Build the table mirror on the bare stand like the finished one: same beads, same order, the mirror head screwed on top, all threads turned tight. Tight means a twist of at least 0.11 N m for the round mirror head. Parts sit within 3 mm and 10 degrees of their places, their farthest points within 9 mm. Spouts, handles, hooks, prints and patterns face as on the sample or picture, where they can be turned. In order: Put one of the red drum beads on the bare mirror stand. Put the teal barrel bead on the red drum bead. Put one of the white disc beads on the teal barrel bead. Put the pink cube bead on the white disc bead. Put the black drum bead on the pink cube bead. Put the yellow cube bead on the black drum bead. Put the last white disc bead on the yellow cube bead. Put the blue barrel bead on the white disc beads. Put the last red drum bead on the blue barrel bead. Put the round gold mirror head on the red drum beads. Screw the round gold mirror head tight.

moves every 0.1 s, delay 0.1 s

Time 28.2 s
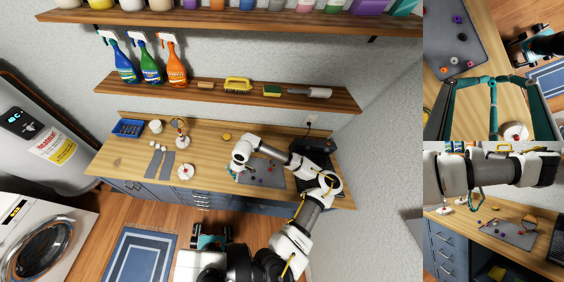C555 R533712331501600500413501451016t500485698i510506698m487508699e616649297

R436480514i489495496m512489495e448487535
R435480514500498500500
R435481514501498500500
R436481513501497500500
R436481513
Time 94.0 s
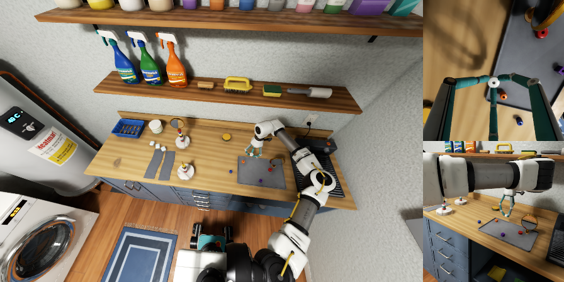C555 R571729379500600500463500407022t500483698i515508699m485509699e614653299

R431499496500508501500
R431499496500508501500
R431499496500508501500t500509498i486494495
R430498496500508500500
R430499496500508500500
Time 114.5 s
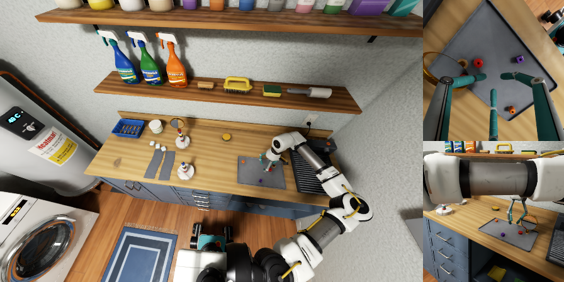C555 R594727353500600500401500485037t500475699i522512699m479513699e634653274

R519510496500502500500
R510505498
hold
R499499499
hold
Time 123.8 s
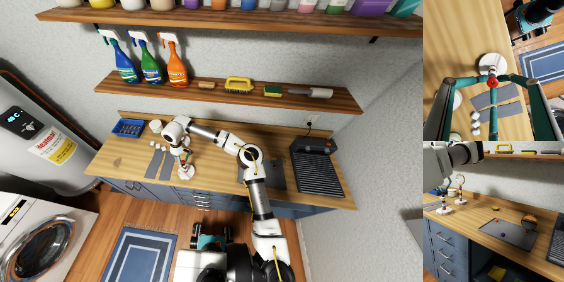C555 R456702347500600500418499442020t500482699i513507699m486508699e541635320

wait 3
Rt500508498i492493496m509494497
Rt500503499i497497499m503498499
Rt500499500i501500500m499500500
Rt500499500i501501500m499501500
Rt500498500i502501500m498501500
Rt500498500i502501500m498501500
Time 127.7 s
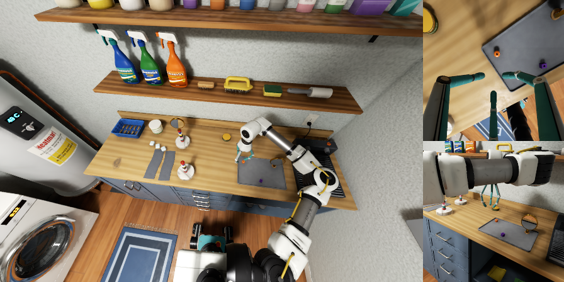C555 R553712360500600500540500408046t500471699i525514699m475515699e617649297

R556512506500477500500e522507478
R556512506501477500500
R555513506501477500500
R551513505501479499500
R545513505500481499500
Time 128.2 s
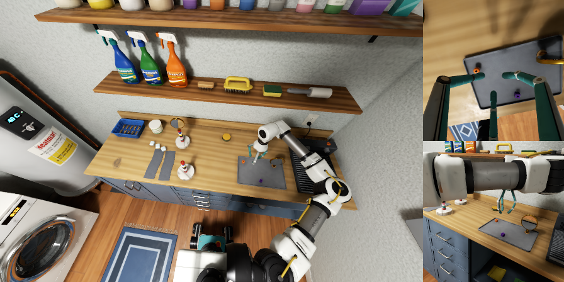C555 R577719364499600500568500427046t500471699i525514699m475515699e625653288

R537512504500486499500
R529511503500491499500
R518508501
R508503500500498500500
hold
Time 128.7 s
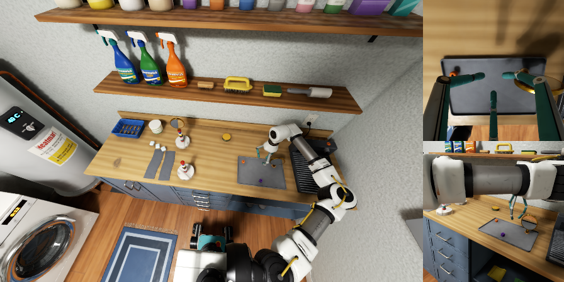C555 R591723366500600500579500439046t500471699i525514699m475515699e627655285

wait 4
R498498499
hold
R498498499
hold
hold
R508503499
R518508499
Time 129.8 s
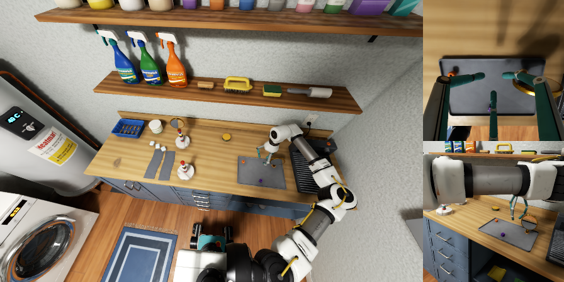C555 R591724366500600500580500439046t500471699i525514699m475515699e627655285

R530515497
R537518495501501500500
R539519494
R538518493
R532517494
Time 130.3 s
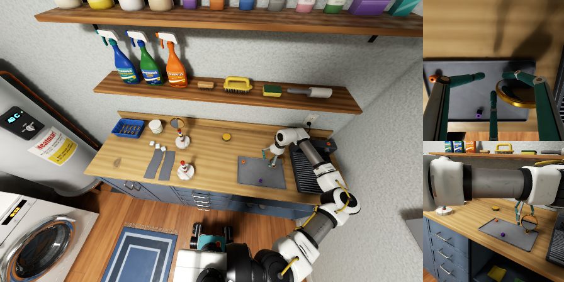C555 R603730365499600500579500439046t500471699i525514699m475515699e631658280

R525518493
R515517493
R508514494e502503497
R502509496
hold
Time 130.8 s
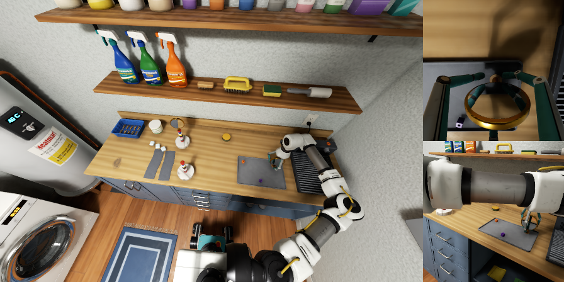C555 R613738363500600500579500439046t500471699i525514699m475515699e633661276

hold
hold
hold
R502498498t500504500i496498500m504497500
R504498497t500510500i491495500m509495500
R504498497t500511500i490495500m510494500
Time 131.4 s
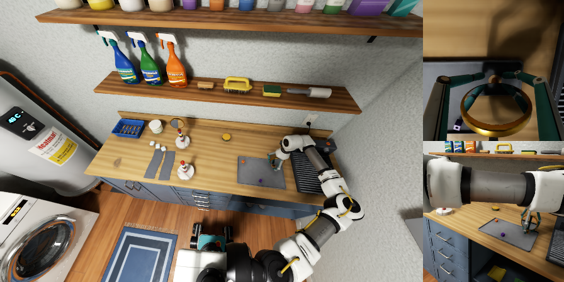C555 R614740363500600500579500439044t500472699i525514699m475514699e634661275

Rt500511500i490495500m510494500
Rt500511500i490495500m510494500
Rt500502499i497498499m503498499
Rt500505498i494496497m507496497
R500499499t500507497i492495496m510494495
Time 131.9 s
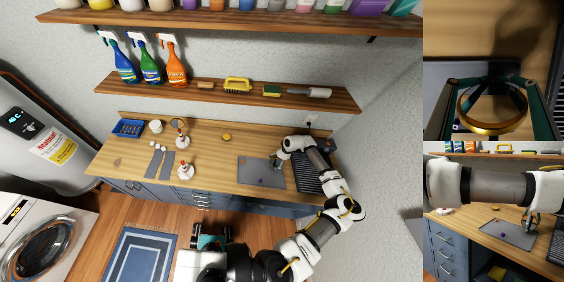C555 R615739363500600500579500439015t500486700i511507699m488507700e634661275

Rm509494496
Rt500509497m510494496
hold
hold
Rm510493497
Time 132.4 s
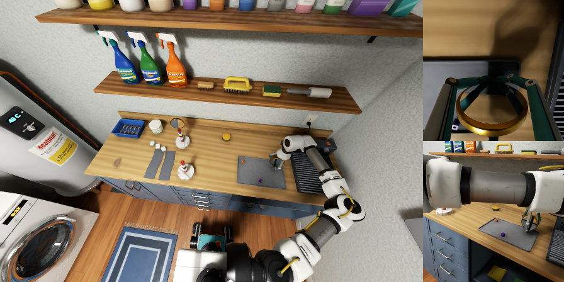C555 R615740363500600500579500439013t500486698i509506698m489507698e634661275

R499496499
R499488499
R498477499
R490463498500498500500
R480455497500496500500
R463456496500495500500
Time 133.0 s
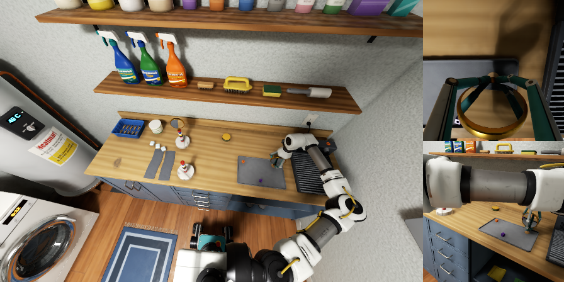C555 R613732362500600500580501440013t500486698i509506698m489507699e634658275

R449462495500494499500t500510497i492493497m511492495
R438470495499494499500t500511497i491492497m513490494
R433476494499494500500t500512496i489491495m515489493e487489520
R431480494499494500500
R431482493500494500500
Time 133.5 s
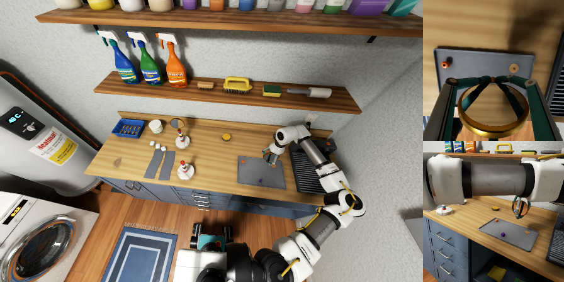C555 R594719361500600500584500446012t500487698i509506698m489506699e631654280

R431482493500494500500
R431482494500494501500
R431482494500494501500
R431483494500494501500
R431483493500494500500e469490530
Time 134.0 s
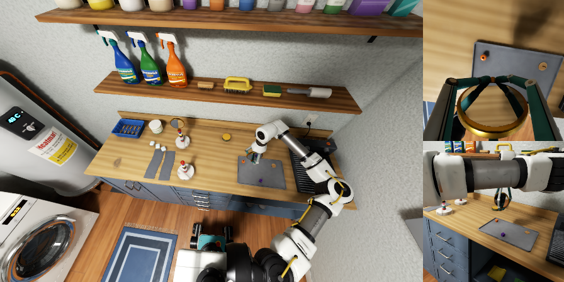C555 R562711358500600500589500454012t500486698i509506698m489506699e620649293

R431483493500494500500e468489529
R431483494500494500500e464487529
R431484494500494501500
R431482494500494501500
R431483493500494501500
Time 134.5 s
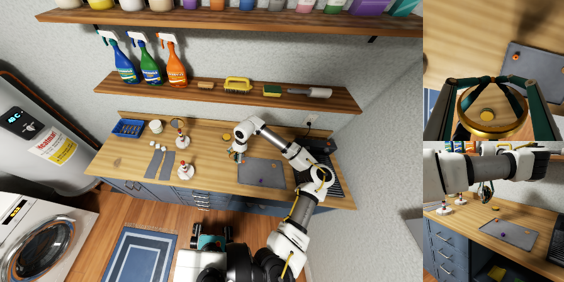C555 R536705356500600500592500462012t500486698i509506698m489506699e607645304

R432483494500494500500i490492496m514488493
R432483494500493500500
R431483493500493500500
R431483493500494500500
R431482493500494501500
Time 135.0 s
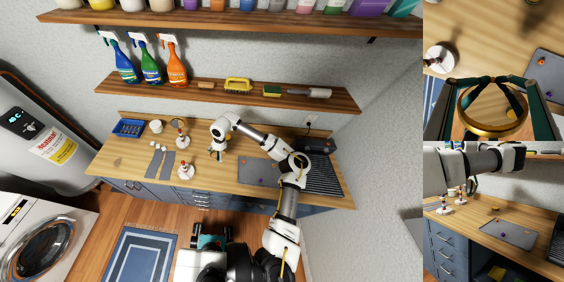C555 R508699353500600500596500471012t500486698i509506698m489506699e586641315

R432482494501494501500
R432483493501494501500
R434484493501494500500
R438485494500494500500
R443487495500495500500
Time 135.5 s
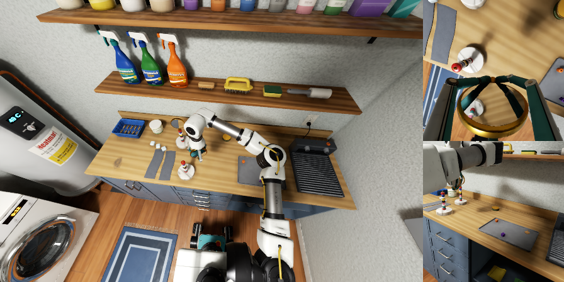C555 R479692351500600500598500479012t500486698i509506698m489506699e561636320

R451490495500496500500
R459492495501497501500
R468495496501498501500
R476498497
R486500498
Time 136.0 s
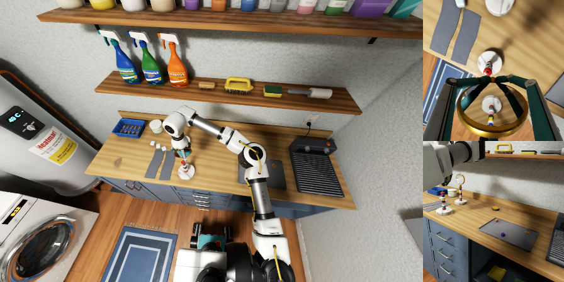C555 R460688349500600500599500485012t500486698i509506698m489506699e542633320

Ri490491496
hold
R499499499
hold
hold
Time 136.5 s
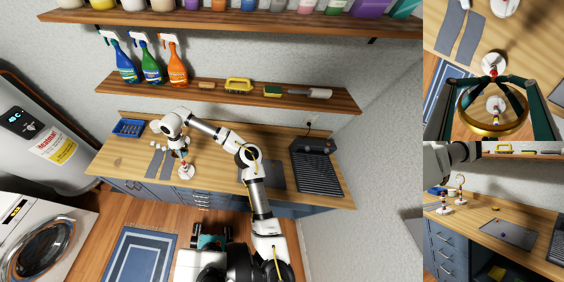C555 R456689349499600500599501485012t500486698i509505698m489506699e539634319

hold
hold
R500499498
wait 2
R500499499
R500499499500499499500
Rm513487493
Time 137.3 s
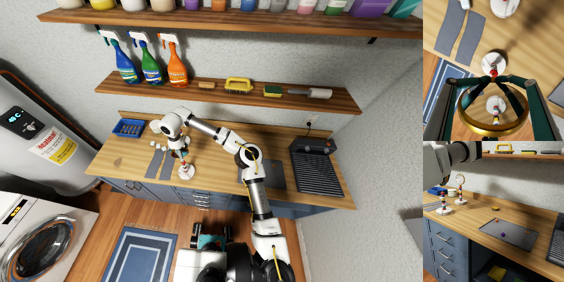C555 R456689349499600500599501486012t500486698i509505698m489506699e539634319

R499499499
R499500499
R499503499
R499505499
R499506499
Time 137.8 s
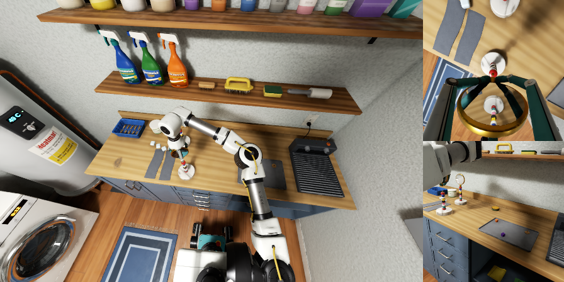C555 R457689349500600500599500486012t500486698i509505698m489505699e539634319

R499506499
R499506499
R499506499500499500500i491491496m514488493
R499506499
R499506498
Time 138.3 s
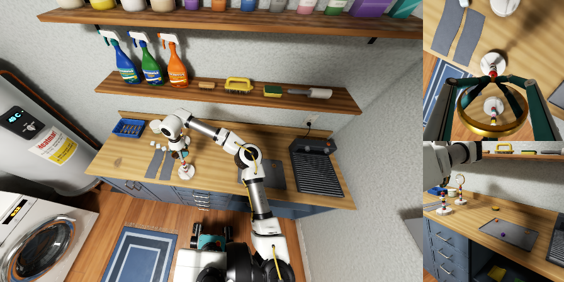C555 R457692349500600500599500487012t500486699i509505698m489505699e539635320

R499506498
R499506498
R499506499
R499506499
R499506499
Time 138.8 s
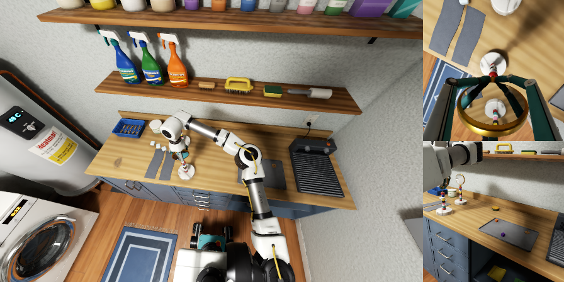C555 R456696349500600500599500487012t500486699i509505698m489505699e540637320

R499505499
R500504499
R499504499
R499503499
R499503498
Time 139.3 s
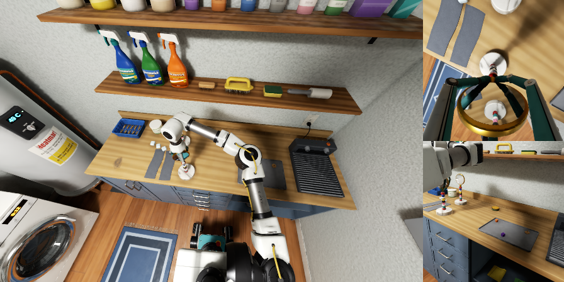C555 R457698349500600500599500487012t500486699i509505698m489505699e540638321

R499503498
R499504498
R499504499
R499503499
R499503498
